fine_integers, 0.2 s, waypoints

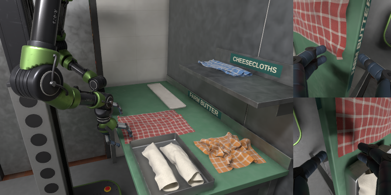R 243 -121 823, 62 0 -79, 79 1 62, 62, tips 0 -40 146, 12 39 147, -12 39 147. L 246 134 823, 61 0 -79, -79 0 -61, 62, tips 0 40 145, 12 -39 147, -12 -39 147. Base. Camera 102 -948 1393, 28 88 -39, 95 -31 -1
24349,-12135,82320,18318,18442,6336,6197,0,-4026,14581,1151,3890,14697,-1152,3872,14690,24648,13448,82298,-18448,18357,-6332,6233,0,4049,14525,1151,-3911,14650,-1152,-3878,14674,0,0,0

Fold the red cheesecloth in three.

24234,-11947,80404,18327,18440,6345,6255,0,-3983,14584,1152,3897,14701,-1151,3888,14694,24691,13310,80382,-18452,18364,-6328,6292,0,3996,14528,1151,-3885,14656,-1152,-3875,14678,3,-4,-1
